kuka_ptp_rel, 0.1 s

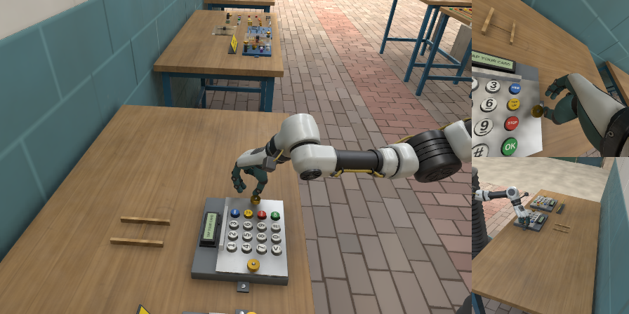R joints 26 28 74 -2 -76 48, 526 -524 47, 0 0 -100, 57 -82 0, 24, tips 14 30 123, 24 69 125, 6 69 125, -10 41 66, -22 39 60. Torso joints 402. Base. Camera 822 60 608, -33 -75 -58, -92 39 2

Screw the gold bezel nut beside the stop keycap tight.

PTP_REL {A1 -0.28, A2 -1.08, A3 1.07, A4 -1.09, A5 -0.85, A6 0.32}
GRIP(32.7)
SET_thumb({thumb_x -0.2, thumb_y -1.5, thumb_z 0.3})
